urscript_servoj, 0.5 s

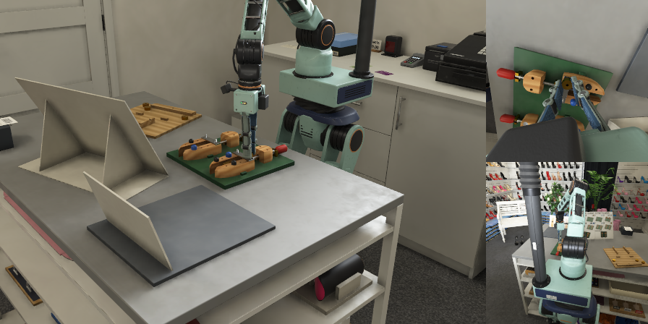R joints -3 45 27 91 -25 50 -78, 533 208 76, 0 0 -100, 88 47 0, 22. Torso joints 429. Base. Camera 1462 1218 638, -61 -68 -40, -75 66 1
servoj([-0.0582, 0.7863, 0.4779, 1.5894, -0.4304, 0.8760, -1.3629])
rq_move(214)
set_torso([0.429])
set_base([0.000, 0.000, 0.0000])

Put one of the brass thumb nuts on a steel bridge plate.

servoj([-0.0521, 0.7853, 0.4767, 1.6043, -0.4309, 0.8657, -1.3637])
rq_move(231)
set_base([0.000, 0.000, -0.0006])
